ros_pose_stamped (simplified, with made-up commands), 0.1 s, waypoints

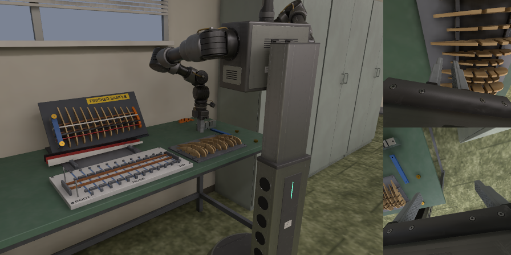R 493 -387 1138, 0 0 -100, 13 -99 0, 110. L 385 106 905, 0 1 -100, -99 15 0, 20. Base. Camera -877 934 1383, 82 -50 -29, -52 -85 0
right_pose: {position: {x: 0.4926, y: -0.3868, z: 1.1383}, orientation: {x: 0.998, y: 0.065, z: 0.000, w: 0.001}}
right_gripper: {position: 0.1100}
left_pose: {position: {x: 0.3848, y: 0.1064, z: 0.9052}, orientation: {x: -0.653, y: 0.757, z: 0.002, w: 0.001}}
left_gripper: {position: 0.0197}
base: {forward: 0.0000, left: 0.0000, turn_left: 0.000}

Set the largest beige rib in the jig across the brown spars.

right_pose: {position: {x: 0.4930, y: -0.3861, z: 1.1386}, orientation: {x: 0.998, y: 0.065, z: 0.002, w: 0.000}}
left_pose: {position: {x: 0.3789, y: 0.1115, z: 0.9050}, orientation: {x: -0.688, y: 0.726, z: 0.003, w: 0.001}}
left_gripper: {position: 0.0207}
base: {forward: 0.0000, left: 0.0000, turn_left: 0.001}
